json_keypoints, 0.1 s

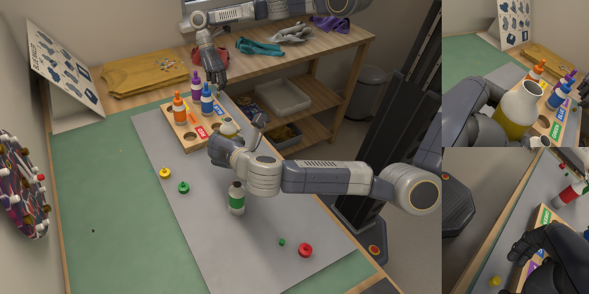R 375 -480 71, 0 0 -100, 0 100 0, 37, tips 16 20 124, 24 73 125, 6 73 125, -10 40 66, -21 39 60. L 530 -85 182, -57 -65 -50, -75 66 1, 17, tips 15 -28 123, 23 -59 125, 6 -62 125, -10 -43 56, -22 -42 51. Base. Camera 805 423 731, -31 -63 -71, -89 45 -1
{"right": {"points": [374.6, -479.4, 191.3, 374.6, -508.2, 71.3, 374.5, -450.9, 71.2], "thumb": [15.5, 20.3, 124.2], "index": [23.9, 72.5, 125.2], "middle": [6.2, 72.7, 125.3], "ring": [-9.6, 40.4, 66.0], "little": [-21.0, 39.2, 59.8]}, "left": {"points": [598.8, -7.8, 242.0, 516.2, -73.3, 181.8, 544.0, -97.7, 181.5], "thumb": [15.1, -28.5, 123.4], "index": [23.2, -58.6, 124.6], "middle": [5.8, -62.3, 124.8], "ring": [-9.7, -42.5, 56.1], "little": [-22.0, -41.6, 51.2]}, "base": [0.0, 0.0, 0.000]}

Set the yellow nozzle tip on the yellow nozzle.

{"right": {"points": [374.4, -479.7, 191.4, 374.4, -508.4, 71.5, 374.4, -451.4, 71.4], "thumb": [15.4, 20.4, 124.2], "index": [23.9, 72.6, 125.1], "little": [-20.8, 39.2, 59.9]}, "left": {"points": [592.5, -4.4, 271.5, 497.6, -48.8, 212.0, 509.0, -67.6, 211.9], "thumb": [16.1, -40.9, 120.4], "index": [22.6, -51.7, 122.2], "middle": [5.5, -54.3, 121.7], "ring": [-9.9, -42.2, 56.1], "little": [-21.4, -41.1, 51.8]}, "base": [0.1, -0.2, 0.000]}
